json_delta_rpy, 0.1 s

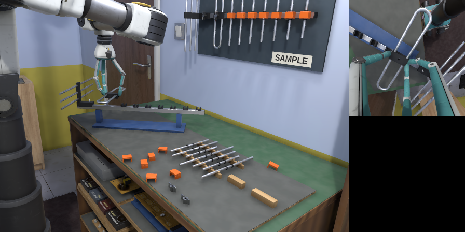R 414 207 159, -2 1 -100, -73 69 2, 35, tips 0 -57 199, 6 4 200, -7 4 200. Base. Camera -85 -903 453, 59 75 -32, 79 -61 2

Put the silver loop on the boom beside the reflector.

{"arm": {"position": {"x": 0.1, "y": 7.5, "z": -2.5}, "grip": 0.12}}
